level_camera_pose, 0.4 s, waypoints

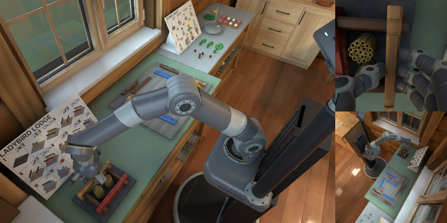R -287 931 411, -5 100 3, -85 -5 52, 14, tips 0 -19 175, 30 18 178, 0 18 178, -30 18 177. Base. Camera 1025, 3 75 66, 100 -4 0
R428733353495600503415495552014t500500500i500500500m500500500r500500500 B500500500

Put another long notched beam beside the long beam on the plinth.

R428738353496600503415495552000t500519492i500487495m500487495r500490496
